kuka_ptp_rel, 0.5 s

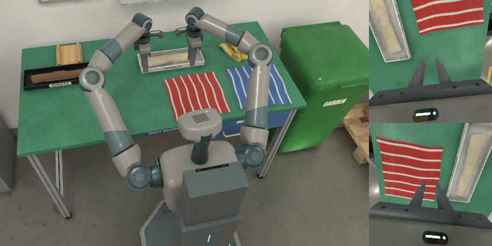R joints 128 20 -106 73 -56 99 -40, 639 -119 1012, 0 0 -100, 100 0 0, 33. L joints 124 21 -98 73 -61 102 -36, 638 118 1012, 0 -1 -100, -100 0 0, 34. Torso joints 443. Base. Camera -598 273 2195, 58 -18 -80, -23 -97 5

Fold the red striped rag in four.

R: PTP_REL {A1 -0.09, A2 -0.10, A3 -0.03, A4 -0.19, A5 -0.02, A6 0.03, A7 -0.09}
L: PTP_REL {A1 -0.08, A2 -0.02, A3 -0.03, A4 -0.14, A5 -0.03, A6 0.00, A7 -0.12}
SET_base({forward -18.3, left -108.0, turn_left 0.02})
